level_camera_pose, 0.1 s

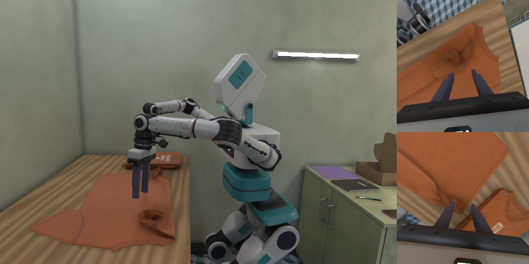R -259 398 1333, -4 100 6, -62 -8 78, 50. L -203 401 868, -6 100 -7, -28 -8 -96, 55. Base. Camera 518, 1 19 98, 100 -3 0
R435599583496600506438492578050 L449600467494600493472492404055 B500500500

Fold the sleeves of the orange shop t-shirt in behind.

R437601584492599506428490569050 L452602468491599491459488409055
